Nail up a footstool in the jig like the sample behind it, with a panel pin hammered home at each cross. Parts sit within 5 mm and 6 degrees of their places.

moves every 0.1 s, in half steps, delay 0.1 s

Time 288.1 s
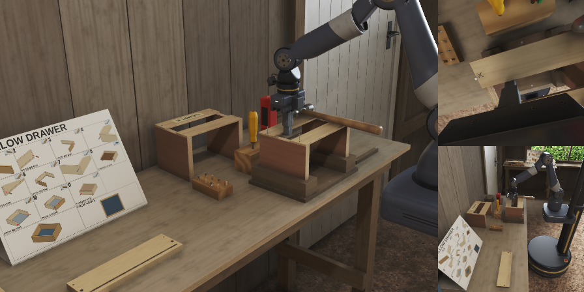C521 R549638630500600501568499573000e610530596

R512472493500500500510
R522458506500500500508
R531452524501502498517
R545456546504504497500
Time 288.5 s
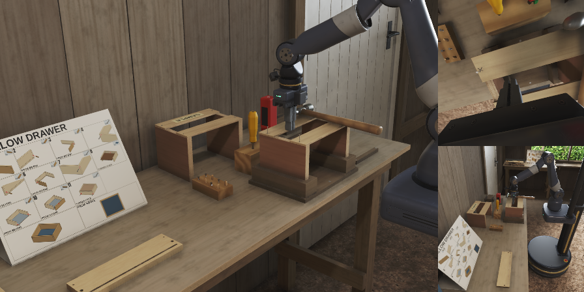C521 R551632630500600501568499573006e613528595

R558468561505502494519
R567482569505502494500
R568492572505504494515
R564496570507504494500
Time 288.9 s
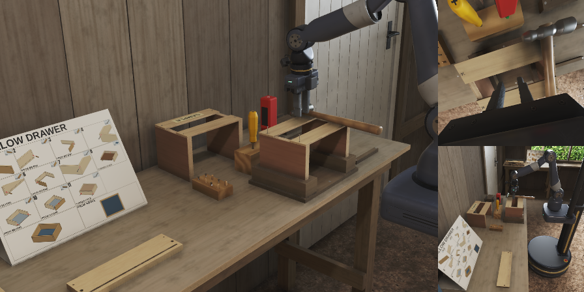C521 R564625644504600504570494571034e621525597

R561494567507502494508
R548494552505502494500
R536496537
R518498518
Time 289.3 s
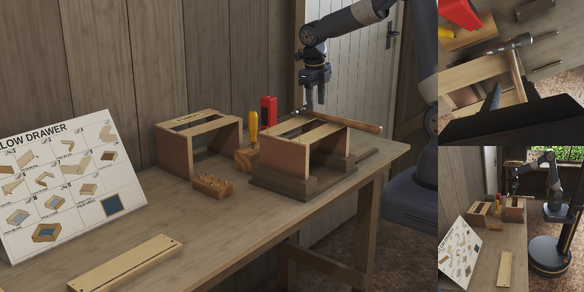C521 R575624656508599508571489569046e623525599

R506498505
hold
hold
hold
hold
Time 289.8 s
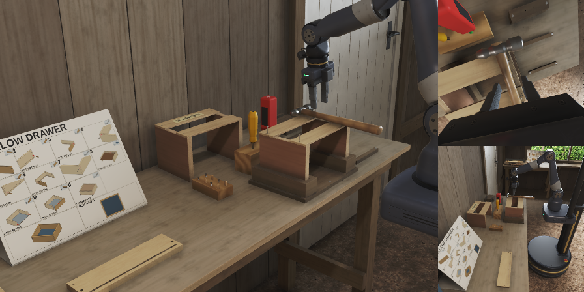C521 R577624659509599508571488569046e624526600

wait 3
R500518500503502499497
R499538502
R500544500500502500494
R500540500500502500493
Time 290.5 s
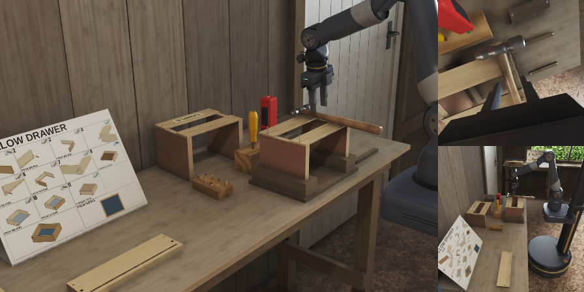C521 R577629659509599509572487568040e621527602

R500536500
R501532498
R503516499
hold
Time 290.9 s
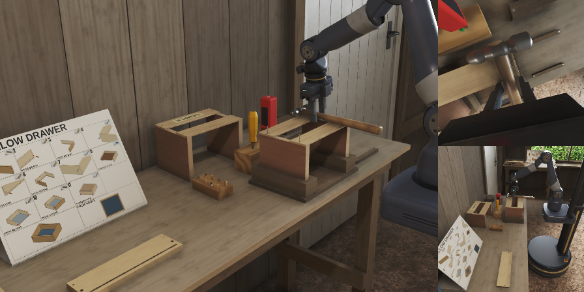C521 R576636659509599509572487568036e619528604

hold
R500500500500500500464
hold
hold
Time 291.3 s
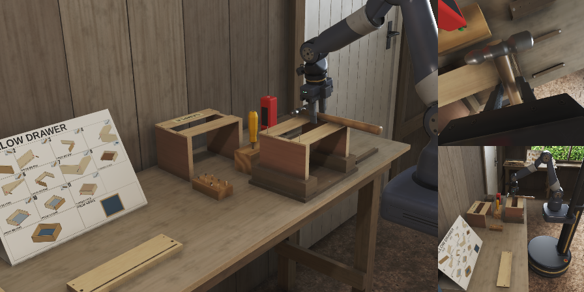C521 R576637659509599509572487568032e619529605

R503498499
hold
hold
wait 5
R500480496
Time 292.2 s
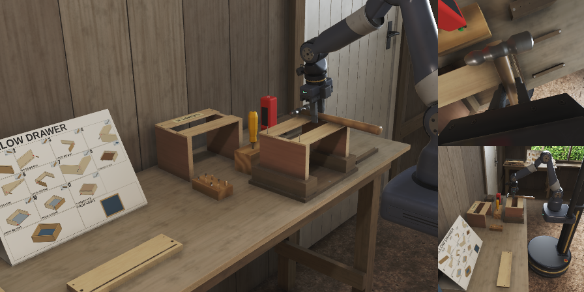C521 R576637659509599509572487568023e619529605

R497460492499500502500
R492446489497500507500
R490444489492502512500
R491456491487504518500
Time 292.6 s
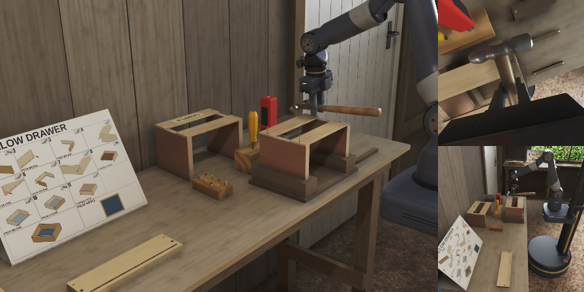C521 R575629657506600506573491568023e622527602

R494468493482504525500
R495476496477506529500
R495480496477506529500
R495482496480506528500
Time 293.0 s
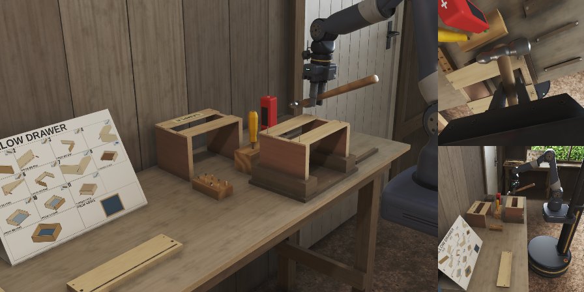C521 R573623656488599491575515565023e627525601

R495482496480506528500
R497482496477506529500
R497482496477506529500
R497480496478506527500
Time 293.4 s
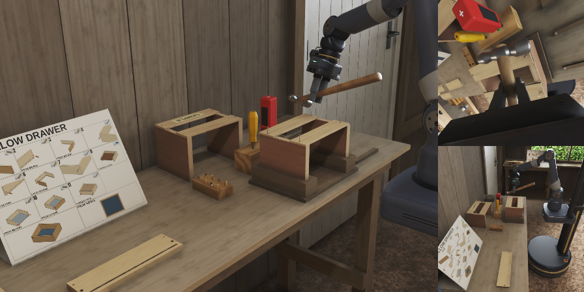C521 R572620655466591475571542557023e630526604

R497480496478506527500
R498480499479506530500
R499480497479506530500
R499480497477506529500
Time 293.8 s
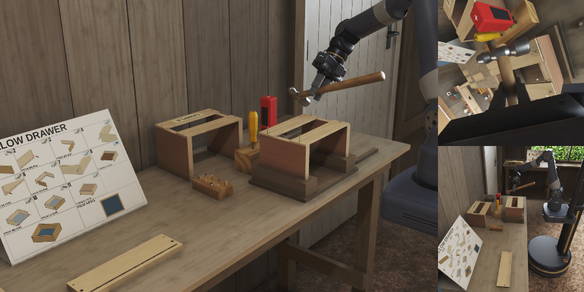C521 R571616655447576463562565545023e632527609

R498482499477506529500
R501484503479506530500
R504486502480506528500
R505490503482506529500
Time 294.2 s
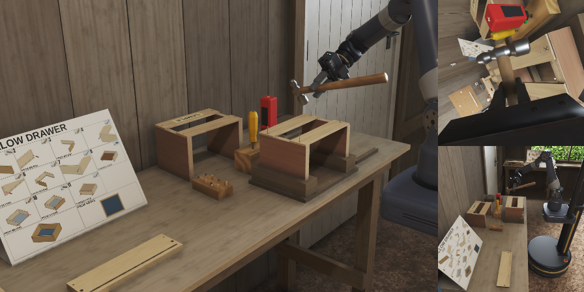C521 R571612655430555455547583530023e634529615

R506492505483506532500
R506494505481506531500
R505496504481506531500
R505498504484506528500
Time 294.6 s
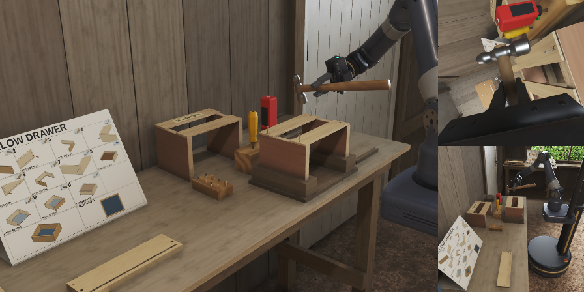C521 R572611656418531452527595515023e635534623

R505498503487504523500
R504496500494502513500
hold
hold
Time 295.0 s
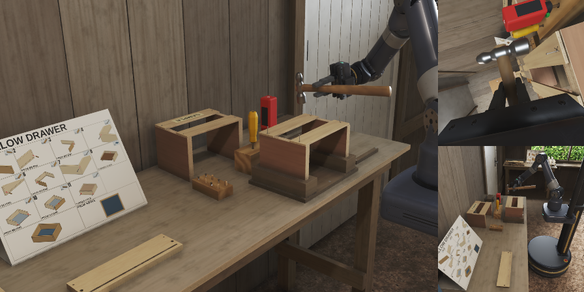C521 R573611657413516453514599507023e636538630

R501498498
R501498498499500502500
hold
hold
R500496500502500501500
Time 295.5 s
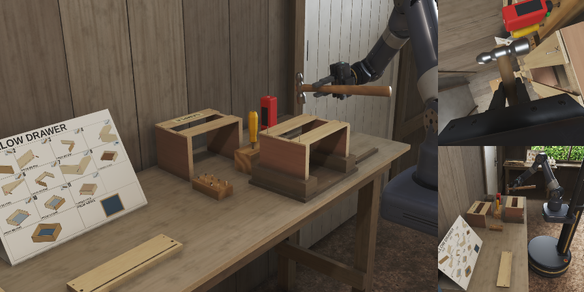C521 R573611657413516452514599506023e636538630

hold
R501498498
hold
hold
R503496499
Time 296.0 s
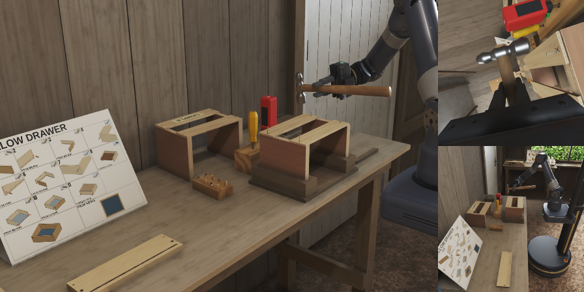C521 R572611657413516453514599507023e636538630

hold
R496500489506500496500
R483504474519500489500
R478508463526502483500
R479510461526502482500
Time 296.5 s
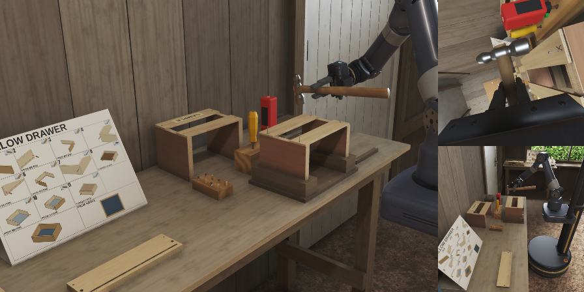C521 R570612653415525455520597515023e635536626

R480514464529502481500
R478518467529502481500
R481520469526502482500
R483522470526500482500
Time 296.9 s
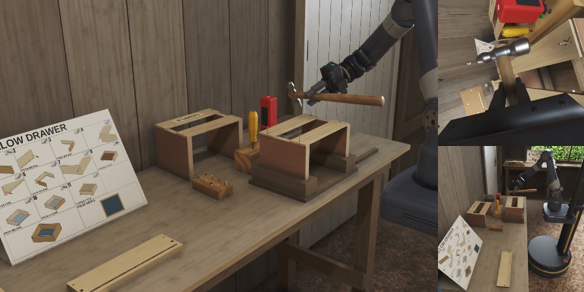C521 R565617646419546464535587534023e634529614

R486524473528500482500
R488524479528502482500
R491522482528502482500
R492520485526500482500
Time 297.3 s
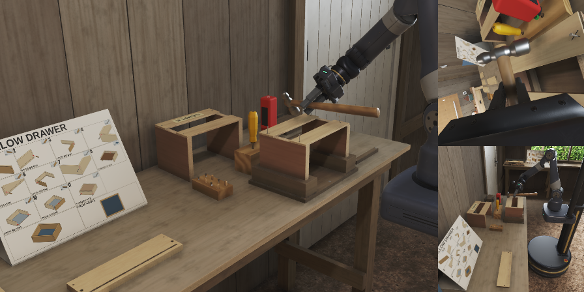C521 R562623640427564476547573550023e633525604

R494516488527500480500
R497512492528502482500
R500510496528502482500
R503512499526502482500
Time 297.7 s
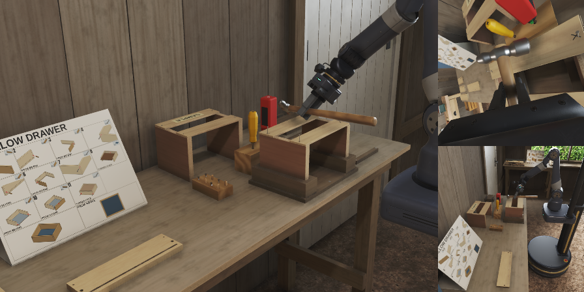C521 R560627638437577491557553563023e633522595

R503512504526502482500
R505512504526502482500
R505512504528500482500
R505512503528500482500
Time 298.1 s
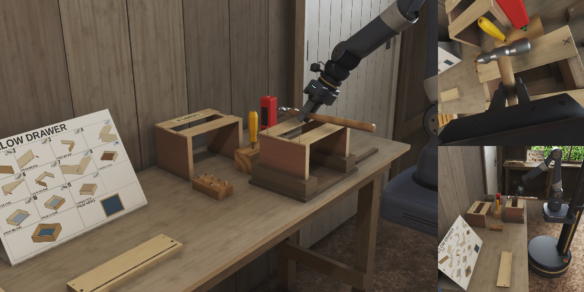C521 R561630639449586509564531570023e633521590

R505512503527502480500
R505512504527502480500
R504514506528502482500
R506514505528502482500
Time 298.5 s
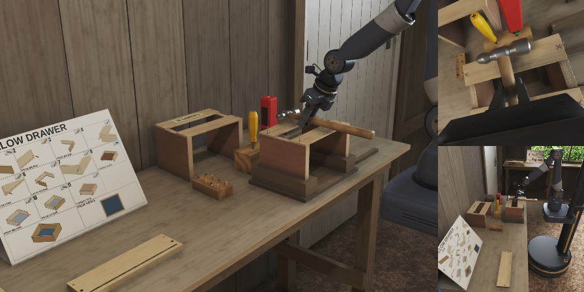C521 R561634640464588530568503574023e630521588

R505510504522500486500
R501504503
R502502501503500499500
hold
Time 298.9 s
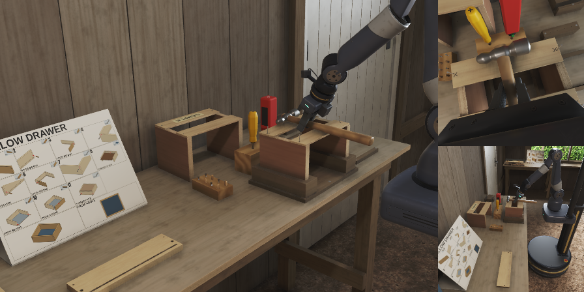C521 R561636640470587538567491573023e628522588

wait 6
R502496501
hold
hold
R502500501
R502502501
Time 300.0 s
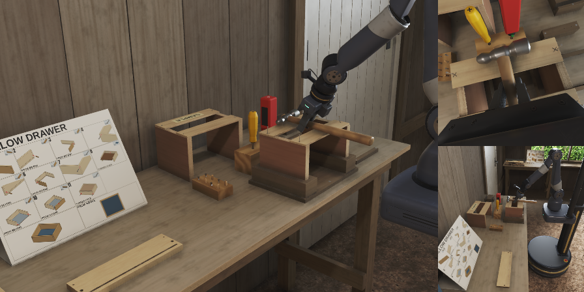C521 R561637640470587538567491573023e627522588

hold
hold
hold
R502500501
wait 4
R502504501501500498520
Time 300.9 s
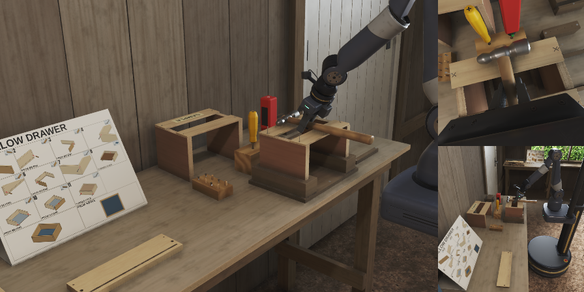C521 R561637640469587538567492573023e627522588

hold
hold
hold
hold
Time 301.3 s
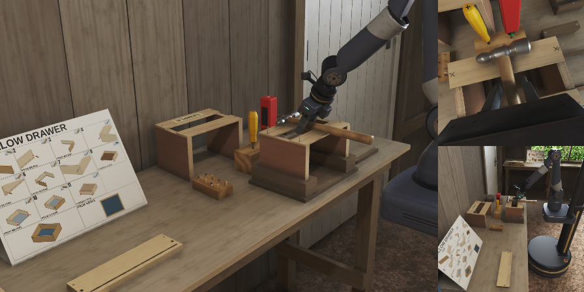C521 R561638640470587539567491573043e626522588

hold
R501494503496502494500
R501486503488504483500
R499482502480504477500
R499486502478504476500
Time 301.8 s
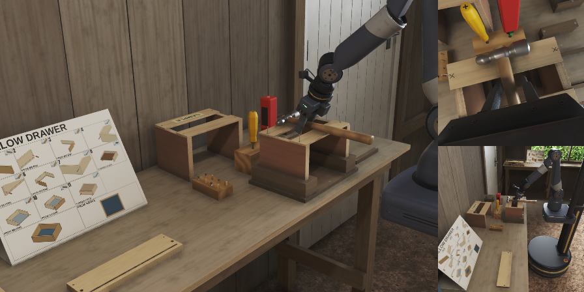C521 R561637641476590536568490573043e626523589

R499490502479504474500
R499492502479502474500
R497494501478502476500
R499496502479504474500
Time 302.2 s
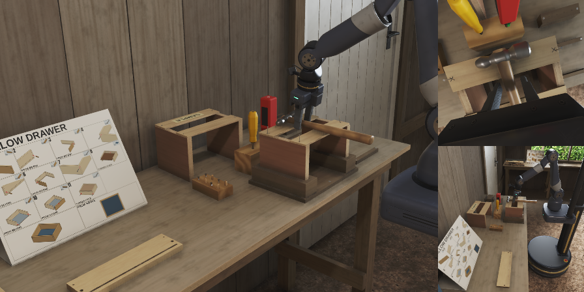C521 R561634641494598521568489573043e621525593

R501498503483504479500
R502498501
hold
hold
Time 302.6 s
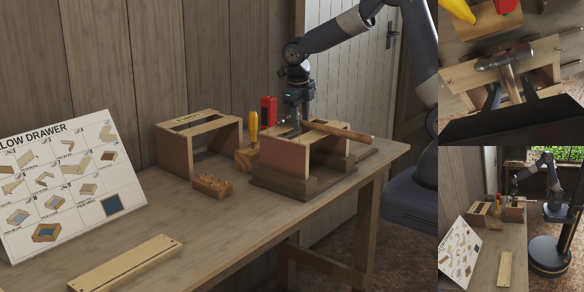C521 R560634641509599509568488573043e614528597

hold
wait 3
R502506501500500500495
R501512503500500500492
R501514503
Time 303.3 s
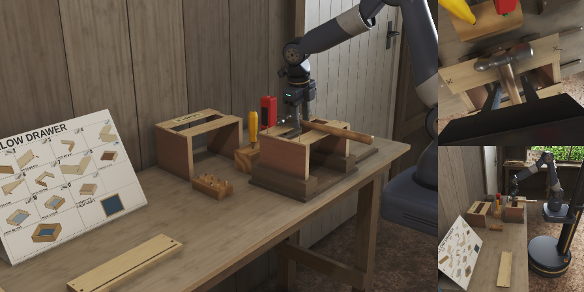C521 R560634641508599509568488573042e614528597

R502512501
hold
R500502500
R500500500500500500466
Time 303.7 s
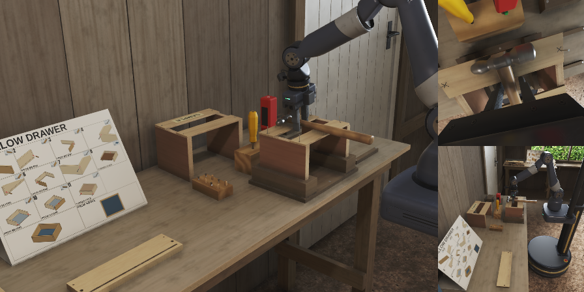C521 R560637641509599509568488573035e613529598

hold
hold
hold
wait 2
R503480499
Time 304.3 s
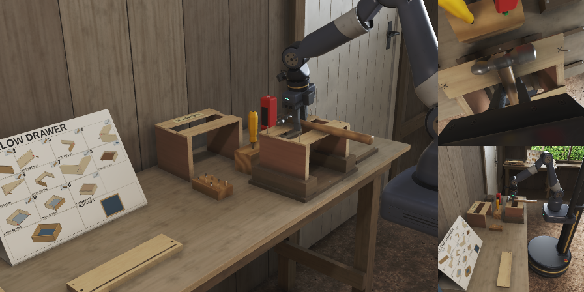C521 R560637642509599509568487573024e613529598

R503460499499500502500
R504450502494502508500
R506448505489504515500
R509460509482504520500
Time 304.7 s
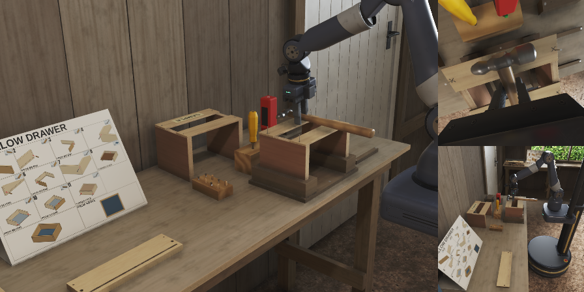C521 R560631641507600507568491573024e616527597

R509476509477506525500
R509488509476508526500
R511488510476508526500
R511486510476508526500
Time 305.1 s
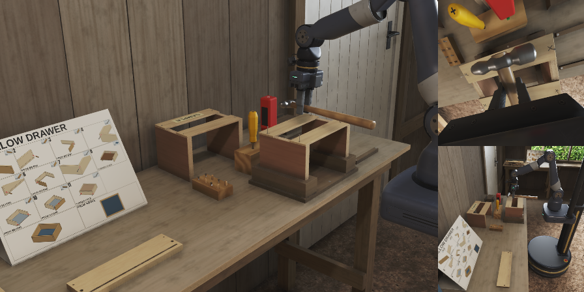C521 R562625643489599491571514569024e623526598

R511486510476508526500
R511488510476506526500
R511488510476506526500
R511486510476508528500
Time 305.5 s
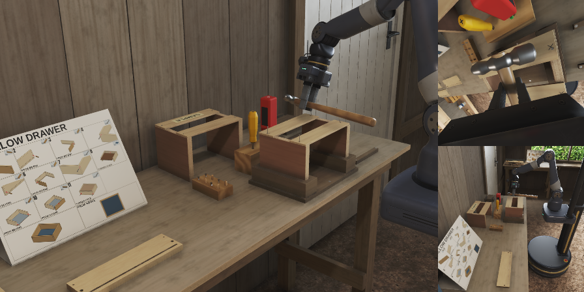C521 R564623646469591474569540560024e626526603

R510484511477508529500
R512484512477508529500
R512484512478506527500
R510484511480506528500
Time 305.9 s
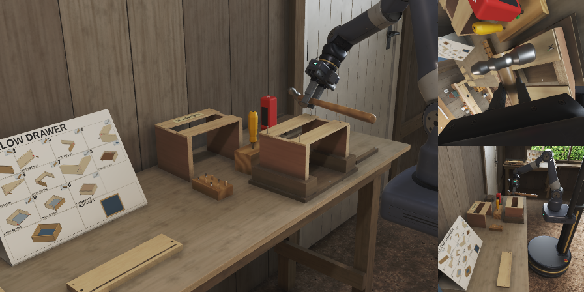C521 R566620648449576461561564547024e629528609

R510484511482508529500
R512484512479508530500
R512482512479508530500
R512482512481506531500
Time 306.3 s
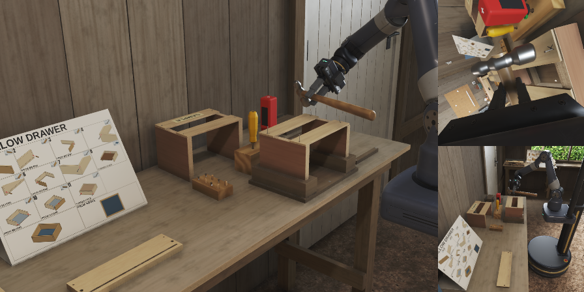C521 R568617651432556454546583532024e632531617

R514482513481506531500
R513482515481508531500
R514482513481508531500
R512484512484506528500
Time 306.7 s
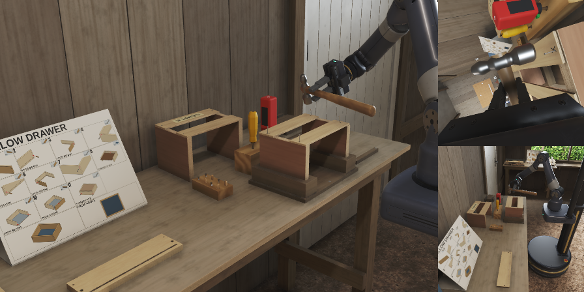C521 R571613655417528451524596515024e635536627

R511486510487506523500
R506490505491504514500
hold
hold
